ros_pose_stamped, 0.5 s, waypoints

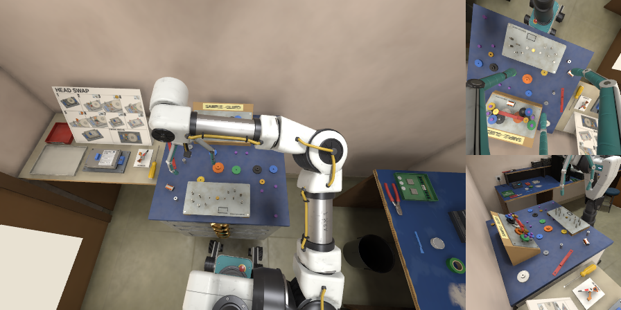R 421 192 271, 0 0 -100, 9 100 0, 136, tips 0 -74 200, 65 38 200, -65 38 200. Base. Camera 113 7 905, 47 6 -88, 13 -99 0
pose: {position: {x: 0.4209, y: 0.1915, z: 0.2712}, orientation: {x: -0.047, y: -0.999, z: 0.002, w: 0.001}}
gripper: {position: 0.1362}
thumb: {thumb_x: 0.0000, thumb_y: -0.0741, thumb_z: 0.1998}
index: {index_x: 0.0645, index_y: 0.0376, index_z: 0.1998}
middle: {middle_x: -0.0645, middle_y: 0.0376, middle_z: 0.1998}
base: {forward: 0.0000, left: 0.0000, turn_left: 0.000}

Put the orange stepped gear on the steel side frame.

pose: {position: {x: 0.4827, y: 0.1545, z: 0.1609}, orientation: {x: -0.105, y: -0.994, z: 0.000, w: 0.000}}
gripper: {position: 0.0966}
thumb: {thumb_x: 0.0000, thumb_y: -0.0524, thumb_z: 0.1998}
index: {index_x: 0.0461, index_y: 0.0263, index_z: 0.1998}
middle: {middle_x: -0.0461, middle_y: 0.0272, middle_z: 0.1998}
